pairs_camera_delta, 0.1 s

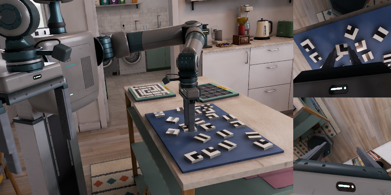R -209 104 539, 7 95 31, -45 31 -84, 128. L 172 113 1059, 8 95 31, -12 -30 95, 47. Base. Camera 509, -7 -95 -31

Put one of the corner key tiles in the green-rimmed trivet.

R: position x=+0 y=+0 z=+0 | L: position x=+36 y=-26 z=+57 rotation rx=-0.7 ry=-11.9 rz=-3.8 grip=-10 | base forward=+0 left=+0 turn_left=+0.0
